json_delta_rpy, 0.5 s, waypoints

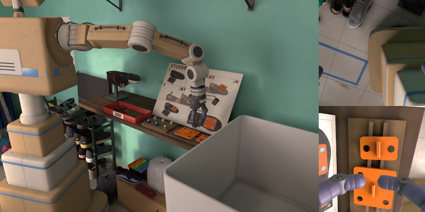R 61 -780 825, 12 -8 -99, -91 38 -14, 13, tips 0 -16 130, 0 14 131. L 272 218 727, 0 0 -100, 0 -100 0, 126, tips 0 75 146, 0 -74 147. Base. Camera -911 -860 1269, 91 24 -35, 25 -97 0

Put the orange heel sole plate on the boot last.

{"right": {"position": {"x": -10.5, "y": -22.3, "z": -13.1}, "rotation": {"roll": 1.1, "pitch": 3.1, "yaw": 2.7}, "grip": 0.10, "index": {"index_x": 0.0, "index_y": 0.1, "index_z": 0.1}}, "left": {"position": {"x": 0.1, "y": 0.0, "z": -0.1}}, "base": {"forward": 0.4, "left": 0.5, "turn_left": 0.0}}
